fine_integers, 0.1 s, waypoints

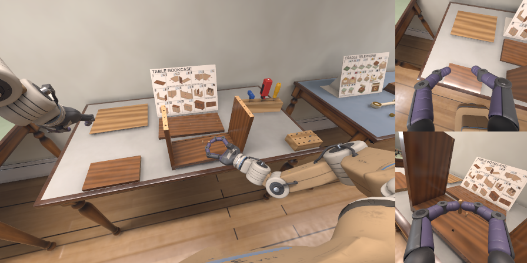R 494 -270 147, 93 35 -9, 36 -91 23, 2, tips 0 -11 130, 0 8 131. L 600 172 316, 64 5 -77, 8 -100 0, 40, tips 0 29 146, 0 -28 146. Base. Head -24 44. Camera 93 -35 660, 65 -29 -70, -41 -91 0
49389,-26977,14698,-21678,-6548,-20556,155,0,-1061,13006,0,754,13072,59999,17190,31603,-29210,-1174,-10656,4019,0,2866,14575,0,-2813,14639,0,0,0,-4200,7674

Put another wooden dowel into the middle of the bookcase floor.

49939,-27026,13216,-21708,-4264,-21118,0,0,-610,12700,0,-180,12498,60003,17229,31600,-29222,-1180,-10661,4053,0,2874,14565,0,-2881,14628,-37,-6,10,-4053,7674
